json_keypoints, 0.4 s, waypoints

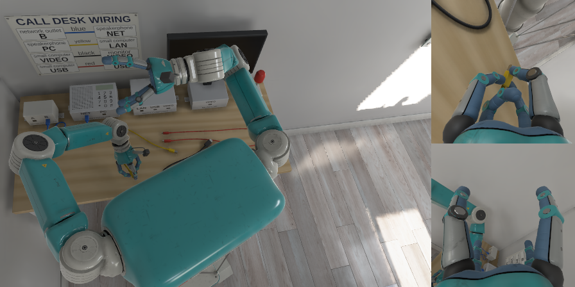R 305 51 630, 27 96 -7, 96 -27 -4, 126, tips 0 -73 123, 72 0 123, 0 72 123, -72 0 123. L 319 63 59, -47 0 -88, -88 -1 47, 0, tips 0 23 124, 4 0 118, 0 17 79, -17 0 125. Base. Camera -116 159 1196, 30 -35 -89, -54 -83 15
{"right": {"points": [273.1, -64.1, 638.4, 234.7, 71.0, 633.2, 375.2, 31.7, 626.9], "thumb": [0.0, -72.6, 123.2], "index": [72.4, 0.0, 123.3], "middle": [0.0, 72.4, 123.3], "ring": [-72.4, 0.0, 123.3]}, "left": {"points": [375.1, 62.4, 164.4, 309.8, 62.8, 63.3, 327.5, 63.1, 53.8], "thumb": [0.0, 23.0, 124.5], "index": [4.1, 0.0, 118.5], "middle": [0.0, 17.1, 79.0], "ring": [-17.2, 0.0, 124.9]}, "base": [0.0, 0.0, 0.000]}

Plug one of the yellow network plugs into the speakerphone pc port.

{"right": {"points": [273.0, -63.9, 638.2, 234.5, 71.1, 632.9, 375.1, 31.9, 626.6]}, "left": {"points": [387.0, 57.8, 178.8, 325.5, 43.4, 76.3, 342.4, 49.1, 67.3], "thumb": [0.0, 22.9, 124.4], "index": [-11.3, 0.0, 108.0], "middle": [0.0, 16.8, 78.7], "ring": [1.1, 0.0, 115.6]}}
